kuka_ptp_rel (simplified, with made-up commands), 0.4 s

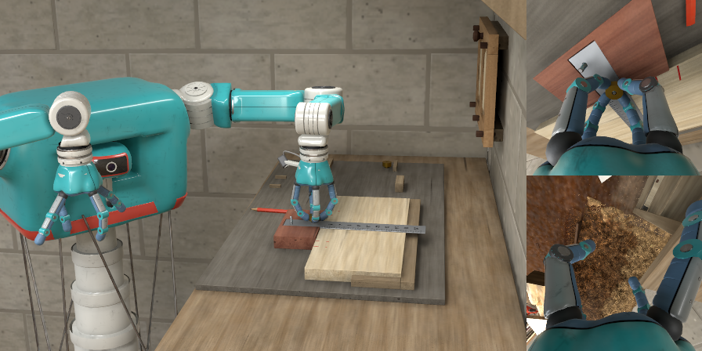R joints 91 62 -61 102 -78 100 -135, 464 -227 142, 0 1 -100, 96 29 1, 70, tips 0 -42 123, 96 0 108, 0 42 123, -96 0 109. L joints 75 64 -57 99 -89 97 -164, 491 289 55, -1 0 -100, -82 57 0, 18, tips 0 16 122, 16 0 122, 0 -16 122, -16 0 122. Torso joints 324. Base. Camera 1768 -775 645, -77 56 -29, 60 80 -3

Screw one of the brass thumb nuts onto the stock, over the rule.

R: PTP_REL {A1 0.01, A2 -0.03, A3 -0.01, A4 -0.05, A5 -0.01, A6 0.01, A7 -0.01}
R: GRIP(70.2)
L: PTP_REL {A1 -0.05, A2 0.16, A3 0.13, A4 0.19, A5 0.15, A6 0.00, A7 18.08}
L: GRIP(26.5)
L: SET_thumb({thumb_x 0.0, thumb_y 18.1, thumb_z 7.0})
L: SET_index({index_x 24.0, index_y 0.0, index_z 10.2})
L: SET_middle({middle_x 0.0, middle_y -24.0, middle_z 11.0})
L: SET_ring({ring_x -24.1, ring_y 0.0, ring_z 10.2})
